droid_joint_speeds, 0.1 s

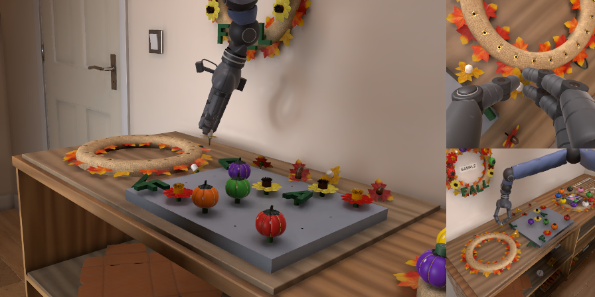R joints 97 15 -113 69 -56 29 113, 923 47 126, -9 36 -93, 80 59 15, 3, tips 0 -12 176, 15 11 177, -15 14 178. Torso joints 748. Camera 21 -818 372, 72 65 -24, 67 -74 3

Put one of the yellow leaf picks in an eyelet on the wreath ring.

[0.00, -0.03, -0.01, -0.01, 0.01, 0.01, -0.06, 1.00, 0.000, 0.000, 0.000, 0.000, 0.000, 0.000, 0.000, 0.000, 0.000, -0.001]
